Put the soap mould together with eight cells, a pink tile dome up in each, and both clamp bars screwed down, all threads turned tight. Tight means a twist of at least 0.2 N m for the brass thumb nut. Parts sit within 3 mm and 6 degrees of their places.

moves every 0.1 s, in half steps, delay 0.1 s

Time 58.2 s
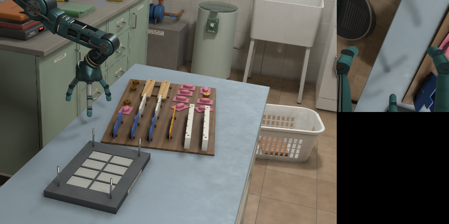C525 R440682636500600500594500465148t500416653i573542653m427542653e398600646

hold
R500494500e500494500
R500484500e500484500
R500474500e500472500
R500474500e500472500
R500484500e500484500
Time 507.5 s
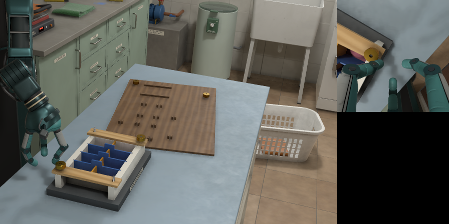C525 R428675528500600500403500526043t500471652i526515653m474515653e396640592

R542500470
R531500458t500492502
R515500462t500493502
Rt500497501
Rt500500501
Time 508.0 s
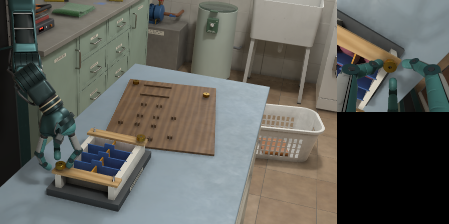C525 R436675523500600501403500525045t500468653i526515653m474515653e400634588

Rt500502500
hold
hold
hold
R502500499
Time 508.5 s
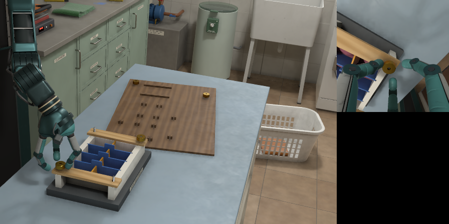C525 R436675523500600500403500526044t500469653i526515653m474515653e399634588

hold
hold
hold
hold
R499502498
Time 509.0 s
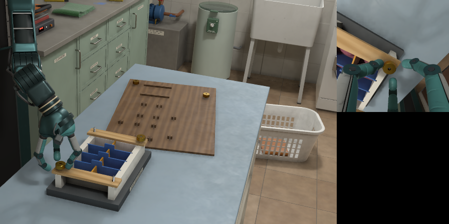C525 R436675523500600500403500526044t500469653i526515653m474515653e400634588

R493500497
R482500488
R470498482
R455500488
R445502505t500504499
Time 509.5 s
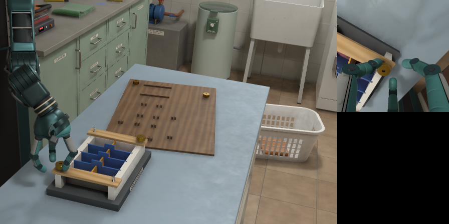C525 R431675520501600500403501526047t500464654i526515653m474515653e397633586

R453502527t500507498
R471502545t500509497
R504500546t500505498
R527500535t500501500
R545502512t500498501
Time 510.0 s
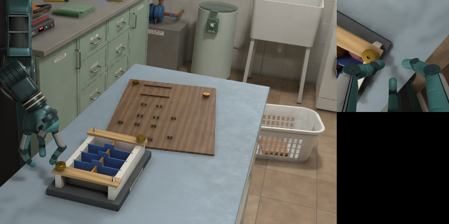C525 R426675527501600499403501526042t500472651i526515653m474515653e394640592

R550502491
R541500471
R524500455t500492503
R498500452t500493502
R472500461
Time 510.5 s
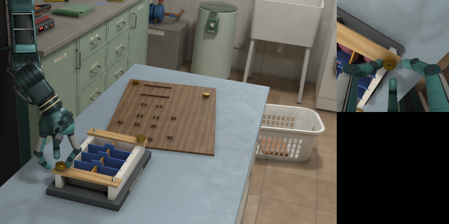C525 R436675524500600500403500525045t500469653i526515653m474515653e399636589

R454500484
R446498507t500502499
R457500529t500504499
R476500545t500507498
R505502548t500506499
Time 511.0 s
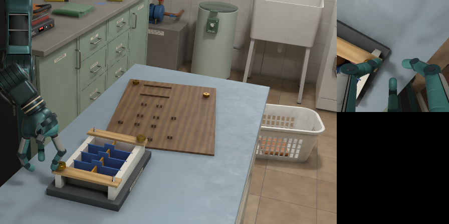C525 R425675524501600500404501526045t500469653i526515653m474515653e394638590

R529500536
R545502512t500501500
R550502491
R541500471t500496501
R524500458t500493502
